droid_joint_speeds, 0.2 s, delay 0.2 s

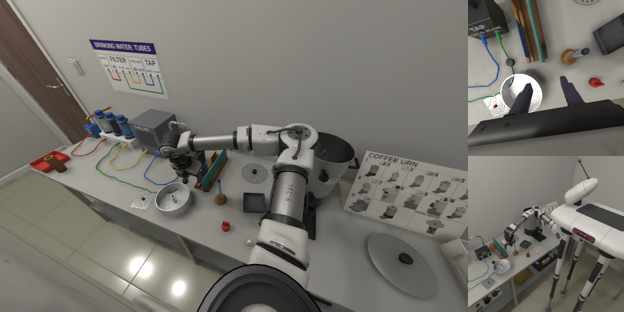R joints 8 102 -96 113 -95 84 -73, 595 340 195, 25 0 -97, -2 -100 0, 55. Torso joints 677. Base. Camera 248 29 715, 69 26 -68, 35 -94 0

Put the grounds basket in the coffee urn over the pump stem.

[-0.58, -0.18, -0.16, -0.42, -0.08, -0.04, 0.16, 0.50, 0.000, 0.000, 0.000, 0.00]
